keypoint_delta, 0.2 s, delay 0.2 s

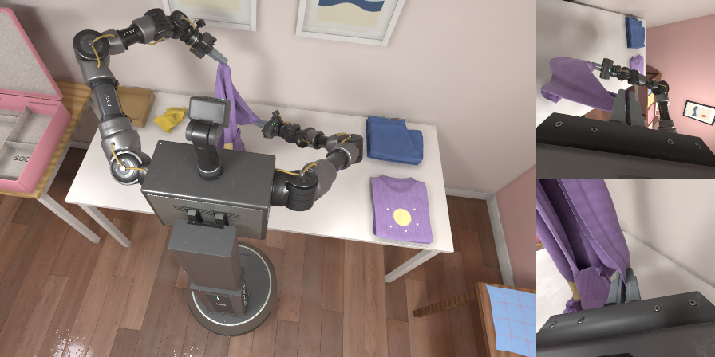R -3 1302 1026, -76 35 54, 55 -8 83, 4. L -137 938 1035, 75 65 -11, 57 -72 -39, 4. Base. Camera 2344, 3 88 48, 100 -4 0

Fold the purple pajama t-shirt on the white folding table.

R538458502495524463492522475 L484495490489515504496504508 B500500500
